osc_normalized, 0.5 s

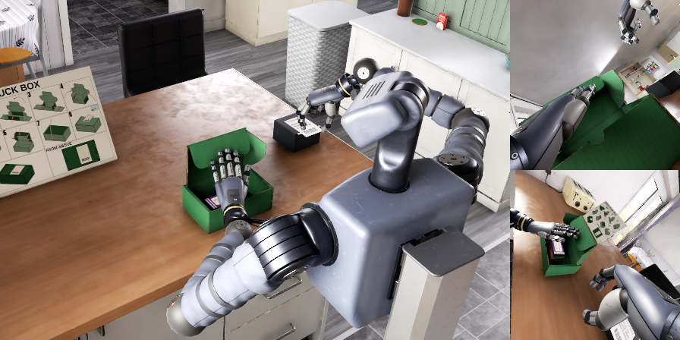R 596 -265 1163, 6 7 -100, 66 74 9, 44, tips 15 18 125, 24 77 126, 6 77 125, -10 40 66, -21 39 60. L 616 -4 1023, 79 -32 -52, -48 20 -85, 29, tips 55 -104 74, 27 -143 97, 4 -154 102, -17 -147 95, -41 -123 84. Base. Camera -650 804 2129, 67 -47 -57, -54 -84 6

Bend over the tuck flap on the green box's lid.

[0.000, 0.000, 0.000, 0.000, 0.000, 0.000, 0.08, 0.000, 0.000, 0.000, 0.000, 0.000, 0.000, 0.000, 0.000, 0.000, 0.000, 0.000, 0.000, 0.000, 0.000, 0.000, 0.021, 0.000, -0.014, 0.000, 0.000, 0.000, 0.39, 0.000, 0.000, 0.000, 0.000, 0.000, 0.000, 0.000, 0.000, 0.000, 0.000, 0.000, 0.000, 0.001, 0.008, 0.011, 0.000, 0.000, 0.000]
